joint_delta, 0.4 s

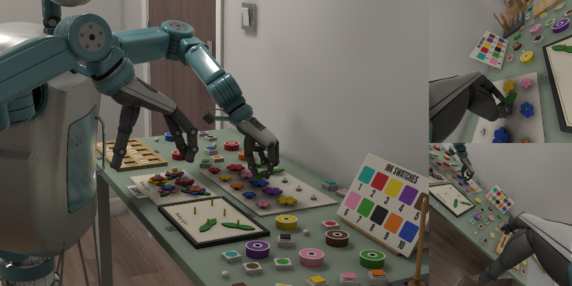R joints 106 98 -65 136 -76 74 -168, 361 -324 264, 0 0 -100, 86 50 0, 96, tips 15 -12 123, 21 106 124, 4 106 125. L joints 109 58 -117 118 50 -44 57, 520 217 65, 3 0 -100, -93 37 -3, 5, tips 15 -32 124, 15 -61 125, 7 -44 73. Torso joints 241. Base. Camera 562 -1302 564, -10 96 -27, 99 10 0

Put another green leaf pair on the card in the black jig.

R498501498500499498499500 L438388563582385245825498t500499500i500501500m500500500 T501
